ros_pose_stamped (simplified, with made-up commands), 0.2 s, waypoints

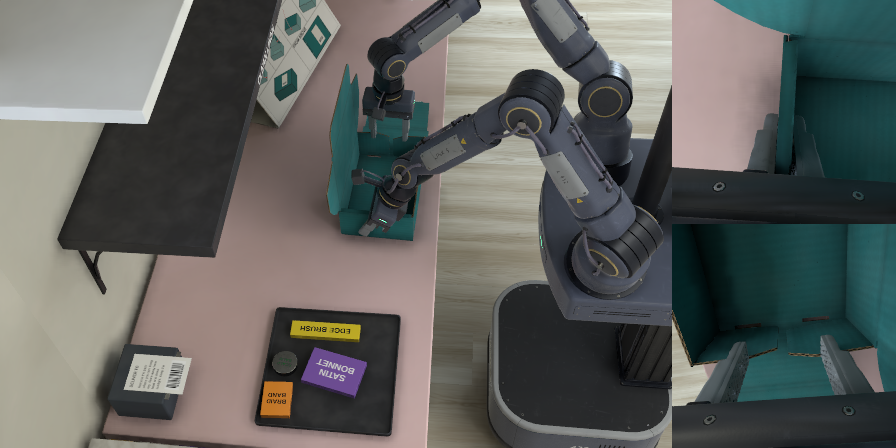R 527 -157 87, 1 0 -100, 100 -8 1, 62. L 561 76 31, 47 1 -88, -7 -100 -4, 10. Base. Camera 391 1137 1412, 13 -61 -78, -99 -12 -7
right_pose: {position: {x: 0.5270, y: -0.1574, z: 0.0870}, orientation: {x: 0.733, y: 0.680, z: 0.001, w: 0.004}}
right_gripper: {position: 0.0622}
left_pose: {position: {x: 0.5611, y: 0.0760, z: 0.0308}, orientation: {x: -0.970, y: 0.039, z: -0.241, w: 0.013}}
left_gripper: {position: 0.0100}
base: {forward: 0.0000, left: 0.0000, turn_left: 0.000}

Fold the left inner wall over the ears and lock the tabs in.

right_pose: {position: {x: 0.5271, y: -0.1579, z: 0.0838}, orientation: {x: 0.733, y: 0.680, z: 0.001, w: 0.003}}
right_gripper: {position: 0.0623}
left_pose: {position: {x: 0.5604, y: 0.0801, z: 0.0239}, orientation: {x: -0.968, y: 0.043, z: -0.241, w: 0.049}}
left_gripper: {position: 0.0079}
